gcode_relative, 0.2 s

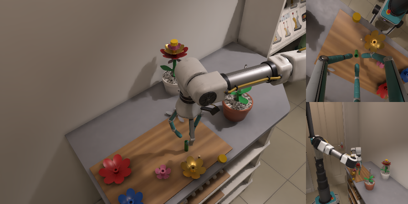R 489 -205 876, 2 2 -100, 6 100 2, 32, tips 0 -22 199, 20 11 199, -19 11 199. Base. Camera 153 191 1593, 55 -43 -71, -68 -73 -8

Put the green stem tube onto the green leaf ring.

G91 G1 X-0.2 Y0.1 Z-0.3
